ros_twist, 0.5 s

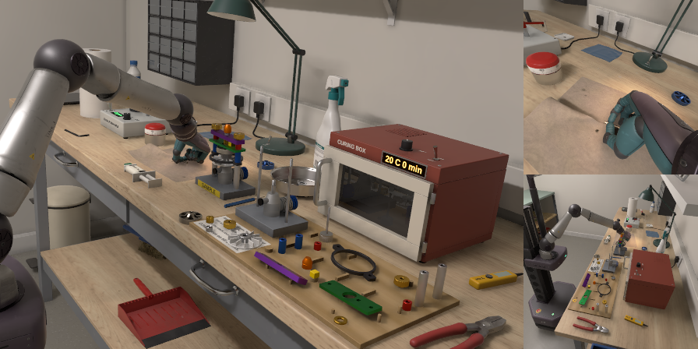R 654 390 -4, -10 41 -91, 97 23 0, 0, tips 18 38 106, 19 52 108, 6 43 68, -10 40 60, -21 40 54. Base. Camera -73 -907 456, 58 75 -31, 80 -59 7

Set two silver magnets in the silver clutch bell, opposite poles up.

twist: {linear: {x: 0.002, y: 0.000, z: 0.042}, angular: {x: 0.00, y: 0.00, z: 0.00}}
gripper: {position: 0.000}
thumb: {thumb_x: 0.000, thumb_y: 0.000, thumb_z: 0.000}
index: {index_x: 0.000, index_y: 0.000, index_z: 0.000}
middle: {middle_x: 0.000, middle_y: 0.002, middle_z: -0.008}
ring: {ring_x: 0.000, ring_y: 0.004, ring_z: -0.005}
little: {little_x: -0.001, little_y: 0.003, little_z: -0.005}
cmd_vel: {linear: {x: 0.000, y: 0.000}, angular: {z: 0.000}}
